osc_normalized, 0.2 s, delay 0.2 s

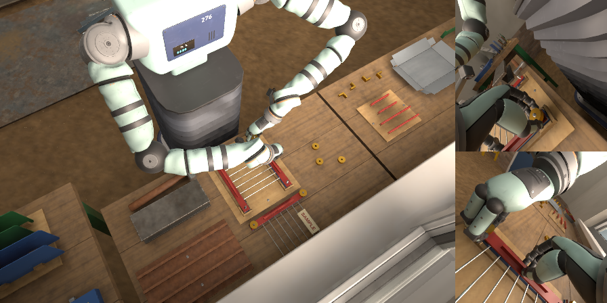R 417 91 32, -1 0 -100, 0 100 0, 1, tips 11 33 104, 20 46 105, 4 46 104. L 318 89 33, 0 -1 -100, -2 100 -1, 15, tips 12 -25 104, 21 -54 105, 4 -52 105. Base. Camera 709 -263 1001, -37 22 -90, 52 85 0

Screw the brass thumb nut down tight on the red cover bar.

[0.002, -0.001, -0.001, 0.000, 0.000, 0.000, 1.00, 0.000, 0.000, 0.000, 0.000, 0.000, 0.000, 0.000, 0.000, 0.000, 0.001, -0.004, 0.000, -0.002, -0.007, -0.183, 0.99, -0.009, 0.005, 0.000, -0.001, 0.006, -0.010, 0.000, 0.000, 0.000, 0.000, 0.000, 0.000]
